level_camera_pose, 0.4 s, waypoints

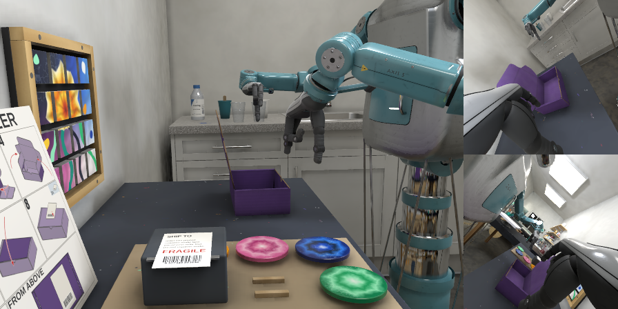R 89 97 1304, 4 82 -56, 4 -57 -82, 57, tips 15 -2 124, 15 96 125, 6 43 74. L 143 149 798, -5 100 2, 48 4 -88, 57, tips 15 2 124, 15 -96 125, 6 -44 74. Base. Camera 322, 0 18 98, 100 2 0
R522524576504582444504443418057t500500500i500500500m500500500 L536537449495600502548504412057t500500500i500500500m500500500 B500500500

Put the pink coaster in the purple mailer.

R522524576504583444504444418057 L538536443499600503553503415058t500501500
